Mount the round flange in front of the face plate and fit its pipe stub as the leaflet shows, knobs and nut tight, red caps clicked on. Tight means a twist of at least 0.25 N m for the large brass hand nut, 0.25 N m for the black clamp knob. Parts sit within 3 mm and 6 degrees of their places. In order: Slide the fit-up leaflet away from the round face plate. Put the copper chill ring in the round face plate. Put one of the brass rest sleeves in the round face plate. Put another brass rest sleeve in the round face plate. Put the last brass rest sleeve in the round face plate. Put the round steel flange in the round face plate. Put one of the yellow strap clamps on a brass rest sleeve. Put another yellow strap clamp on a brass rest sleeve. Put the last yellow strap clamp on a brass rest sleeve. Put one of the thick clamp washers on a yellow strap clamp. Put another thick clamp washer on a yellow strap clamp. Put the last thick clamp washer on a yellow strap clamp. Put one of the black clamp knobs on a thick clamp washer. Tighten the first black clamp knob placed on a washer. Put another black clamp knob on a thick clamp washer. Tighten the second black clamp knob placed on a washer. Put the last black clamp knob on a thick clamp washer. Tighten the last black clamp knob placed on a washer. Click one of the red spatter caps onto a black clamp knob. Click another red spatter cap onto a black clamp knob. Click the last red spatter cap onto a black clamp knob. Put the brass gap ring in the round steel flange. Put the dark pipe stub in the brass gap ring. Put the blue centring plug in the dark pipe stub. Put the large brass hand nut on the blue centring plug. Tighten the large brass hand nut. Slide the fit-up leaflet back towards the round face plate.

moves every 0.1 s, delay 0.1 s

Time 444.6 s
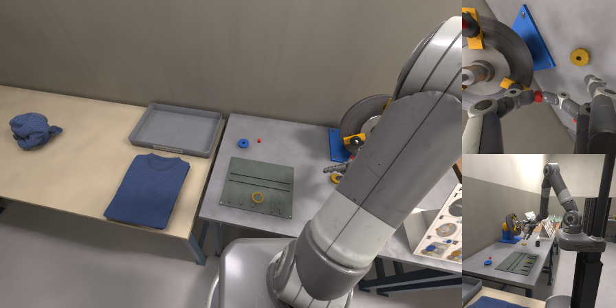C554 R621668369517557581439570463011t500481657i530595677m500515659r470605672e570540303 E500554

R507487516512499496500e513510510
R505495514507499498500e508509509
R502501511
R501503507
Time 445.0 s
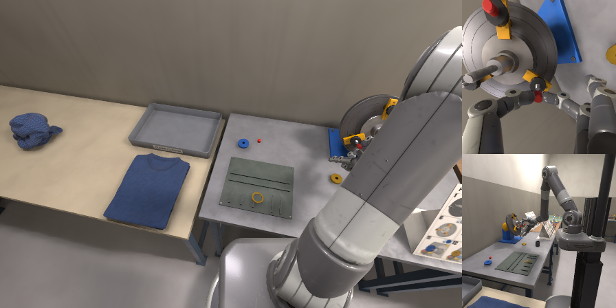C554 R624663375518543589443578474011t500481657i530595677m500515659r470605672e573543306 E500554

R500501503501500500500
hold
hold
hold
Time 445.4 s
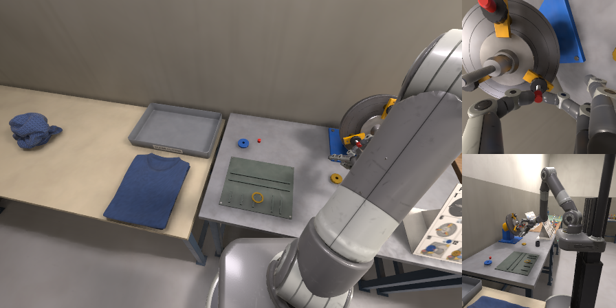C554 R624663377518542589443578474011t500481657i530595677m500515659r470605672e574544307 E500554

hold
R501501501497499501500
R502502501495499501500
R503502502
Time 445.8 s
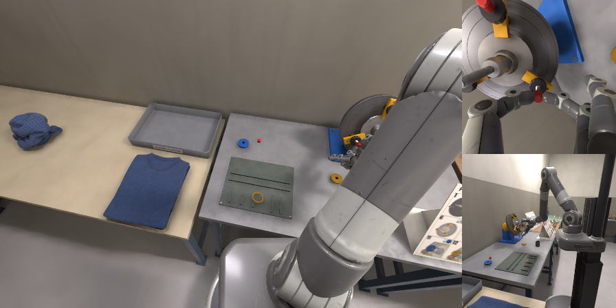C554 R625664377517545587443577471011t500481657i530595677m500515659r470605672e573543306 E500554

R501502503
R501502504
R501501504
R501501504
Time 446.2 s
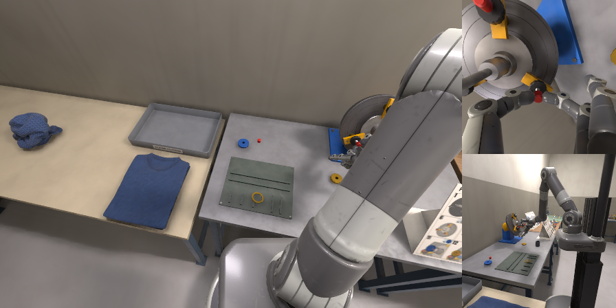C554 R626665378517546587443577470011t500481657i530595677m500515659r470605672e573544307 E500554

R500502504
R500502504
R501502504
Rt500503499m500492496
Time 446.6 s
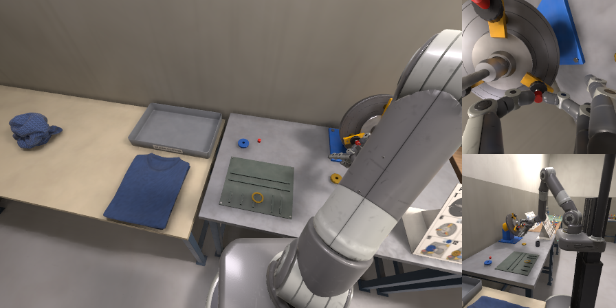C554 R626666380517546587443577471011t500481657i530595677m500515659r470605672e573545309 E500554

Rt500501500m500495497
Ri500501499
Ri500502499r500504497
hold
